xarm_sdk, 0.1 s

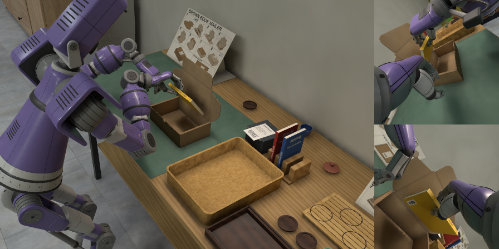R 551 34 981, 56 -45 -70, 81 15 56, 6, tips 16 36 124, 21 58 126, 5 57 125, -12 55 121. L 512 191 915, 7 -16 -98, -37 91 -17, 33, tips 16 -23 124, 21 -71 125, 4 -71 125, -13 -72 121. Base. Camera -261 -1156 1894, 47 64 -60, 82 -57 4
right.set_servo_cartesian([550.8, 34.1, 981.1, 141.0, 26.5, 80.3])
right.set_gripper_position(55)
right.move_thumb(16.4, 36.4, 124.2)
right.move_index(20.8, 58.1, 126.2)
right.move_middle(5.3, 57.1, 125.2)
right.move_ring(-12.2, 55.3, 121.4)
left.set_servo_cartesian([512.4, 190.7, 914.8, -170.0, 0.1, -157.8])
left.set_gripper_position(296)
left.move_thumb(15.6, -22.5, 124.2)
left.move_index(21.3, -70.8, 125.2)
left.move_middle(4.0, -71.1, 125.3)
left.move_ring(-12.8, -71.8, 121.3)
base.move(0.0, 0.0, 0.0)

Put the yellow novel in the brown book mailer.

right.set_servo_cartesian([548.9, 35.4, 952.6, 143.8, 24.7, 82.9])
right.set_gripper_position(0)
right.move_thumb(16.4, 75.4, 103.2)
right.move_index(19.2, 29.3, 111.2)
right.move_middle(5.2, 45.8, 119.6)
right.move_ring(-11.6, 50.3, 119.2)
left.set_servo_cartesian([512.0, 190.6, 914.8, -170.0, 0.1, -157.8])
left.move_thumb(15.5, -21.7, 123.7)
left.move_index(21.3, -71.0, 125.2)
left.move_middle(4.0, -70.9, 124.9)
left.move_ring(-12.8, -71.9, 121.2)
base.move(0.1, 0.1, 0.0)
